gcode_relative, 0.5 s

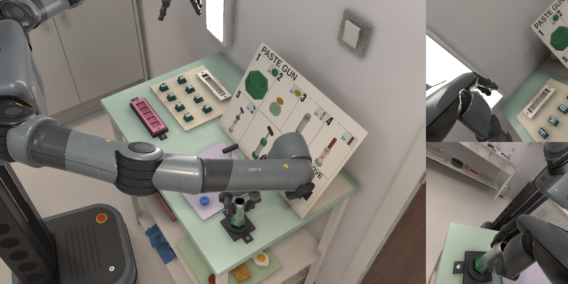R 537 -398 93, -5 -3 -100, -95 30 4, 18, tips 16 28 123, 25 62 124, 6 63 125, -13 42 57. L 571 220 268, 0 0 -100, -100 0 0, 96, tips 17 13 122, 29 -106 123, 6 -107 125, -18 -107 121. Base. Camera 287 -934 1038, 21 61 -76, 95 -32 0

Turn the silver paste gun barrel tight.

T1 G91 G1 X0.3 Y0.7 Z-0.9 A-0.1 B-0.4 C-59.5 S3.4
T1 M100 (thumb) -1.4 -5.9 2.4
T1 M100 (index) 0.5 3.1 1.2
T1 M100 (middle) 0.0 4.2 1.1
T1 M100 (ring) -0.2 1.3 -1.2
